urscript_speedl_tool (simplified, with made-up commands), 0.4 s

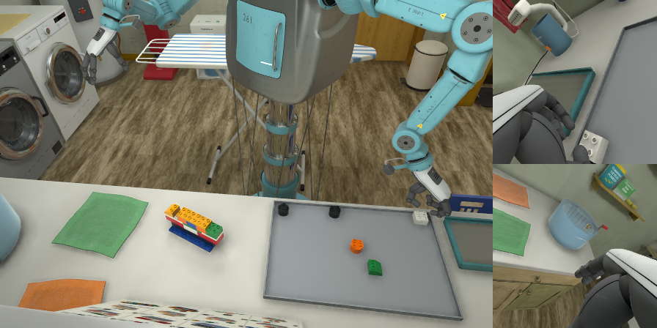R -457 511 993, 0 100 0, -73 0 -69, 96, tips 15 -12 123, 21 106 124, 4 106 125. L 448 748 599, 0 100 1, -75 -1 66, 14, tips 17 -26 106, 17 -68 108, 6 -43 74. Base. Camera 794, -3 68 73, 100 5 0

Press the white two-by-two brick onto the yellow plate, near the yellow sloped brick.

right: speedl(in_tool([0.000, 0.000, 0.000, 0.00, 0.00, 0.00]), a=5)
right: rq_move(0)
right: set_thumb([0.000, 0.000, 0.000])
right: set_index([0.000, 0.000, 0.000])
right: set_middle([0.000, 0.000, 0.000])
left: speedl(in_tool([-0.001, 0.002, 0.005, 0.01, 0.01, -1.07]), a=5)
left: rq_move(216)
left: set_thumb([0.000, 0.000, 0.000])
left: set_index([0.000, 0.000, 0.000])
left: set_middle([0.000, 0.000, 0.000])
set_base([0.000, 0.000, 0.000])
